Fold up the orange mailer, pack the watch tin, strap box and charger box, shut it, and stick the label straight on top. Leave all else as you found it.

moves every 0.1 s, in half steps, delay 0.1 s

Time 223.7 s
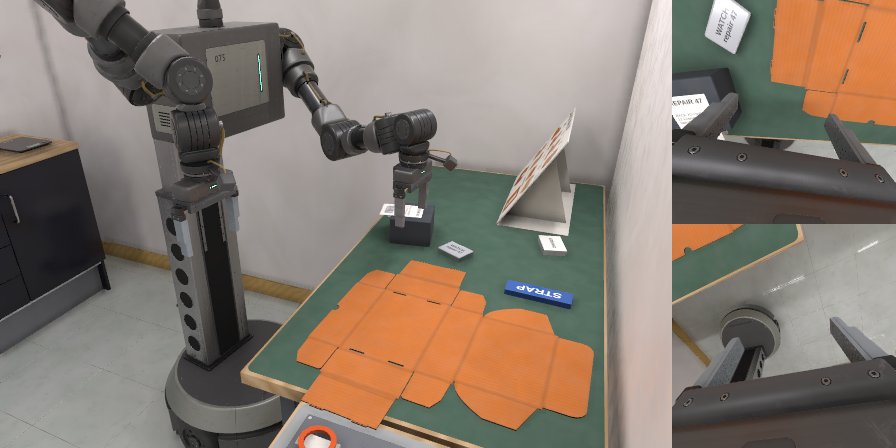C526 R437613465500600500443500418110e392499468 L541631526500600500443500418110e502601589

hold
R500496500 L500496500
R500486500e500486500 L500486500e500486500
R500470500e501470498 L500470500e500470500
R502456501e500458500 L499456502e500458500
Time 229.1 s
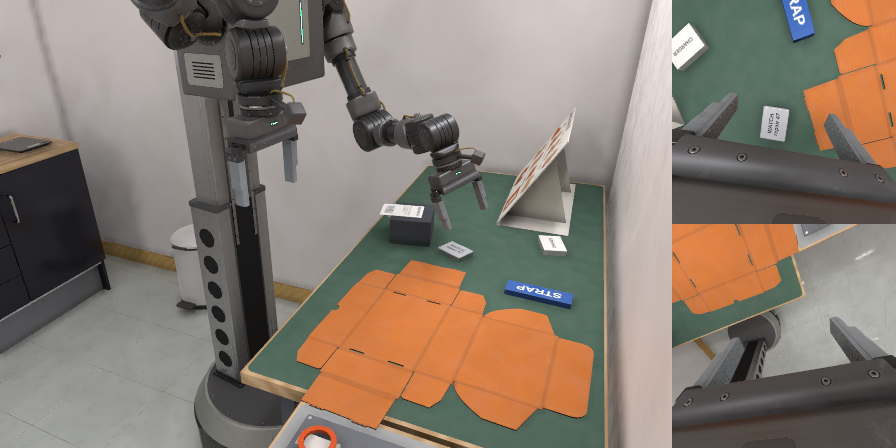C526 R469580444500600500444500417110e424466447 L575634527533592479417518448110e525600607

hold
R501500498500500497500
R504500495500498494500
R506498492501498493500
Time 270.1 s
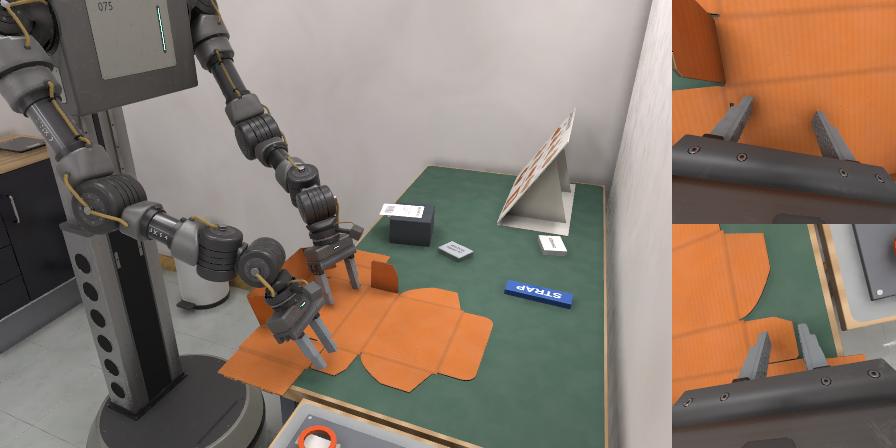C526 R491659434550585482455507411036e393593466 L499664493525593475429500429076e448592570

R505520497
R505534497
R507534498500502500500
R508524499
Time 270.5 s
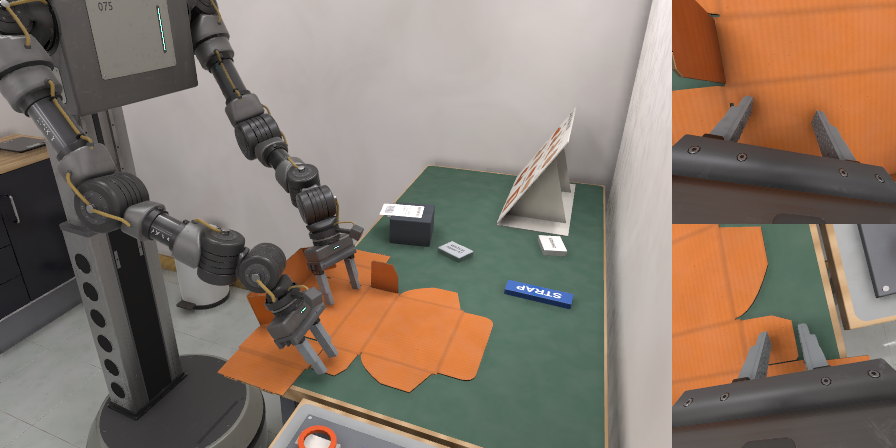C526 R491663434550585481455507411036e394592466 L499664493525593475429500429076e448592570

R509514505
R512508510
R511510509
R509508505
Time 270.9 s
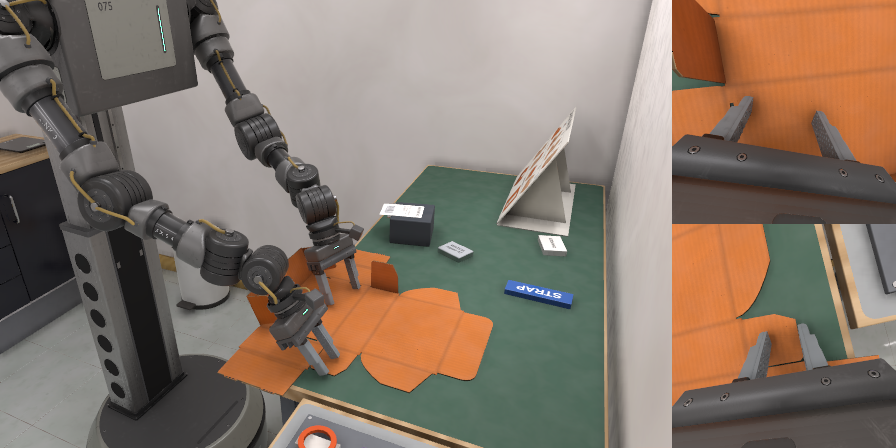C526 R492664435550584481454507411037e395592468 L499664493525593475429500429076e448592570

R507502504
R507496504
R509488505
R511482509
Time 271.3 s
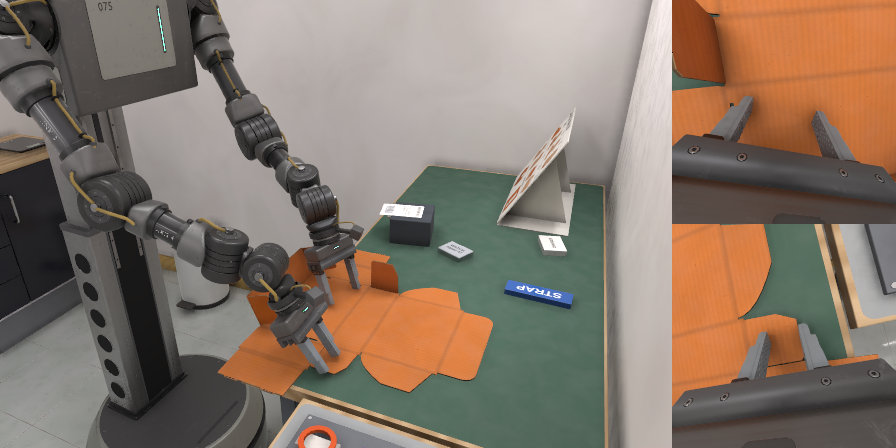C526 R492663436550584480454506411037e395592468 L499664493525593475429500429076e448593571

R515476516
R519470524e495504503
R524466534
R527472542
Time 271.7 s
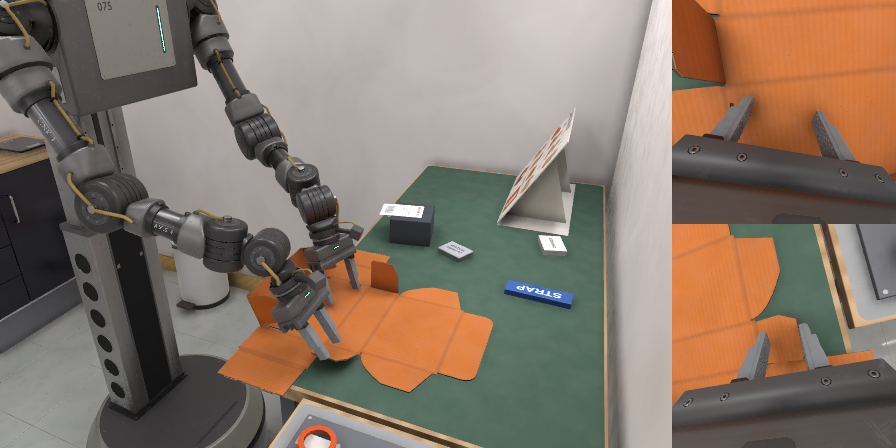C526 R493655438549584479454505412038e393593468 L499664493525593475429500429076e448592570

R531482547
R534494553
R537508558
R539524562
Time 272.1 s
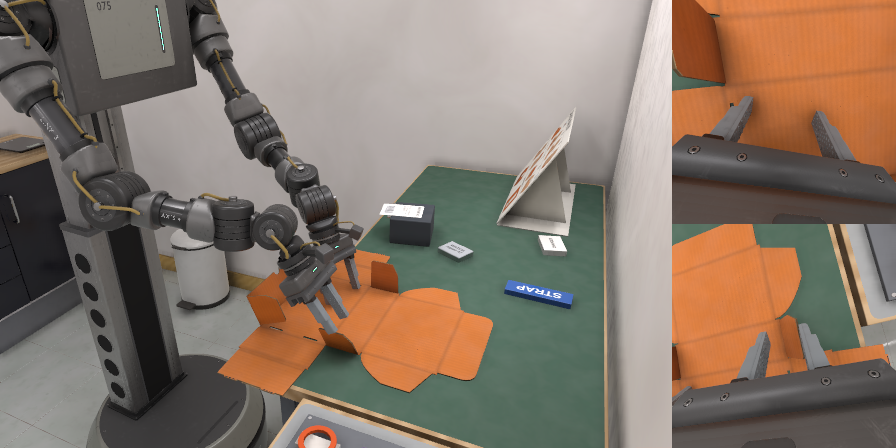C526 R497647446550584478454505412038e395593471 L499664493526593474429500429076e448592570

R539542559
R535558551
R527572536
R522576524 L499540504
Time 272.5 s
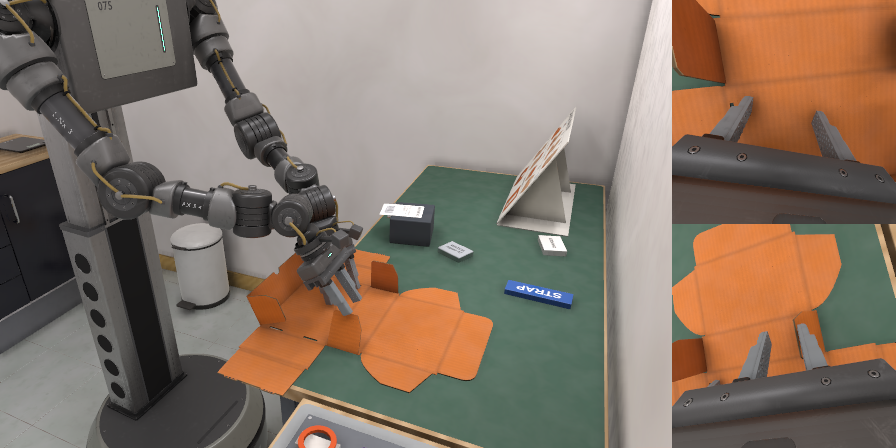C526 R503652460550584480455505411036e400591477 L499664493526593474429500429076e448592570

R521552521 L497540503
R511546518
R509532508
hold
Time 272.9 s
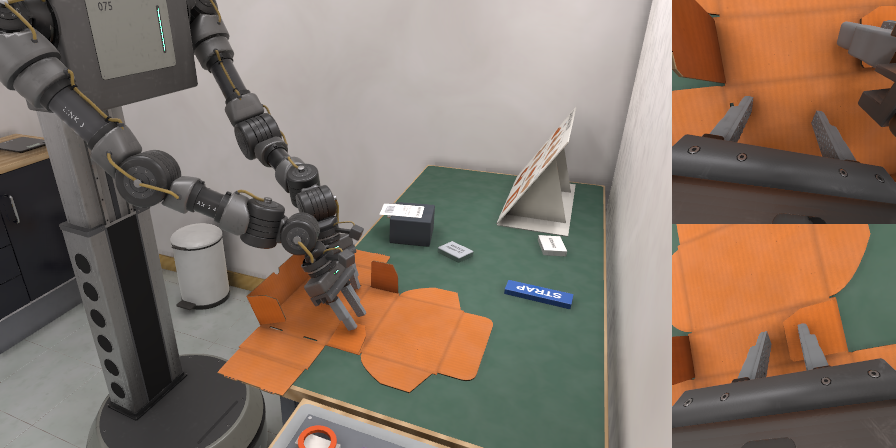C526 R506661464550584481455507411036e407586481 L499664493526593475429500429076e448592570

L497540503
R505512497
hold
R507508495
R502486486
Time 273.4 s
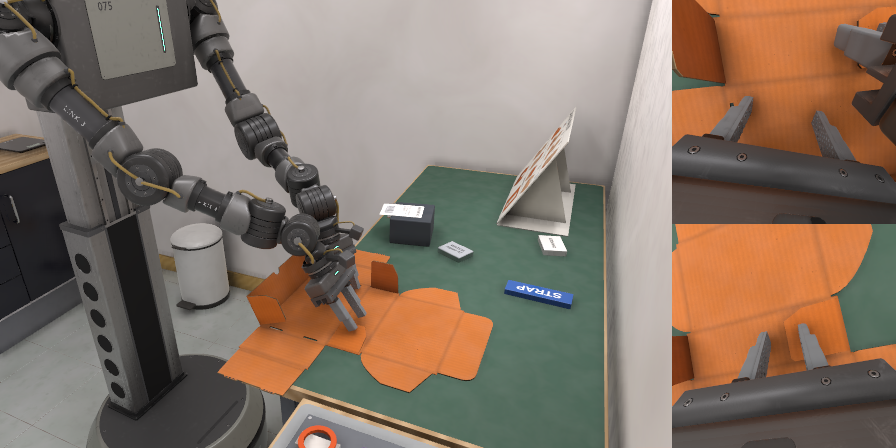C526 R506662464550584480454506411036e408586482 L499664493526593475429500429076e448592570

R497464476
R490458465
R488468458502500501497
R492490454500500506500
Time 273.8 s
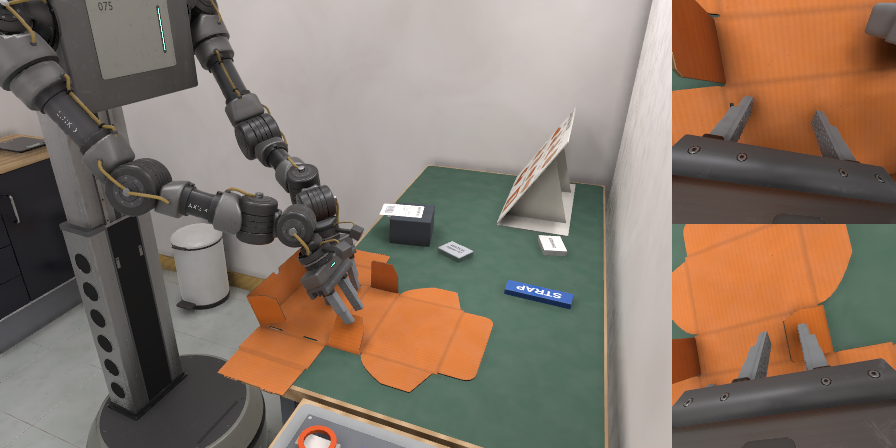C526 R504654460550584481455507411036e403590479 L499664493525593475429500429076e448592570

R502510454499500507493
R506522456498500509500
R505526457497500510497
R504524459498498509500
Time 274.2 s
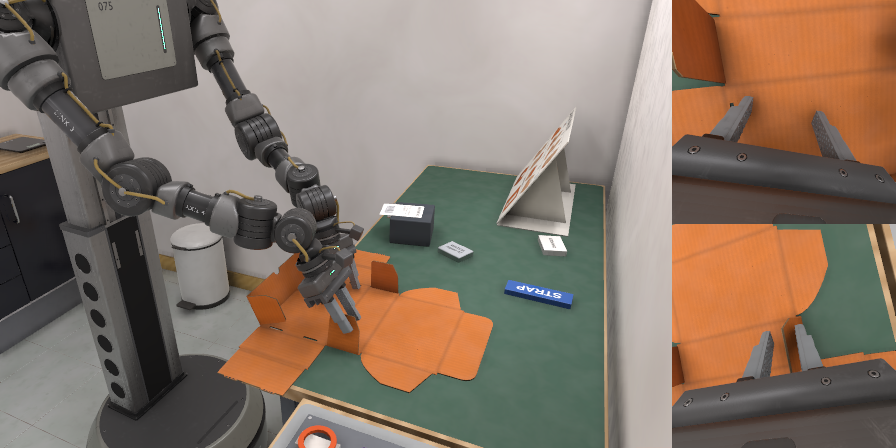C526 R503655451546587480454503411026e404588475 L499664493525593475429500429076e448592570

R505524460498498509500
R503518471
hold
R504508495
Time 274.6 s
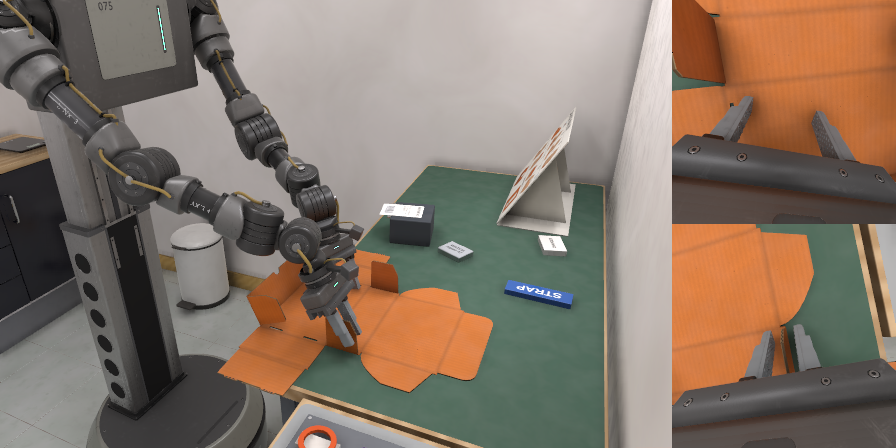C526 R503657445542588479455500411026e410582472 L499664493525593475429500429076e448592570

R505508497502502501474
hold
hold
hold
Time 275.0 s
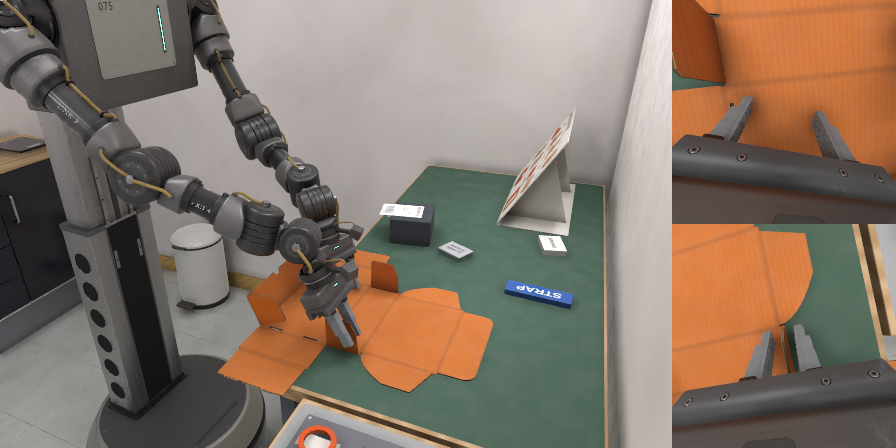C526 R503658445542588479454500411019e410581472 L499664493525593475429500429076e448592570

hold
hold
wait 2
R493494502497500497505
R479482509495500490500
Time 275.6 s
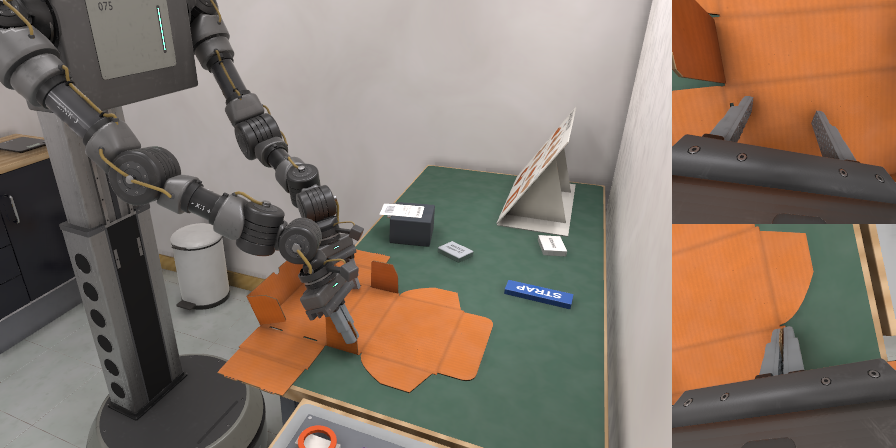C526 R503658445542588479455500411002e410581472 L499664493525593475429500429076e448592570

R467478514495500488500
R462482517493500486500
R461490522493500489500
R461498524495498490500
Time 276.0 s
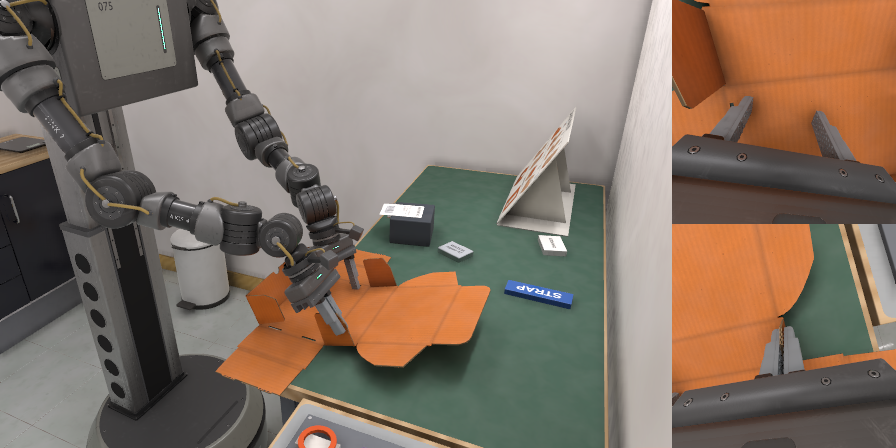C526 R498654447549583475454500411003e394594472 L499664493525593475428500430076e448592570

R458508525498498499500
R457518526503498508500e457520500
R458528525510498519500
R458536525515498529500
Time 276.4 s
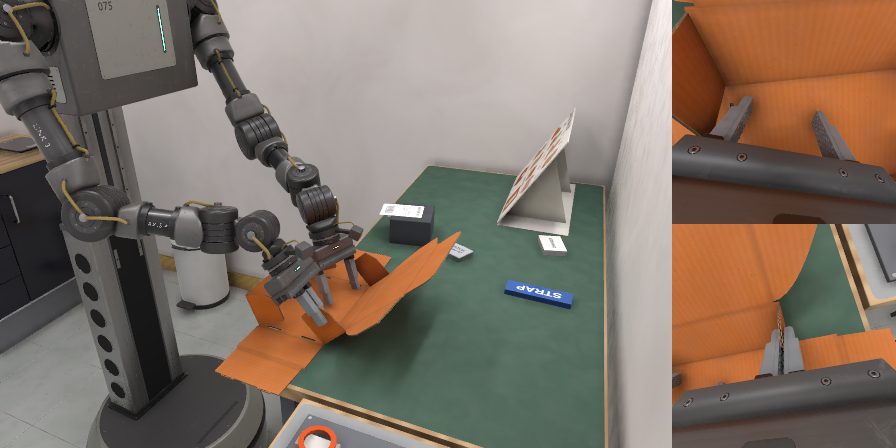C526 R488652452555578471454500411003e382600472 L499664493525593474428500430076e448592570

R462544523515498531500
R469548518514498530500
R478556513513498524500
R489556507508498518500
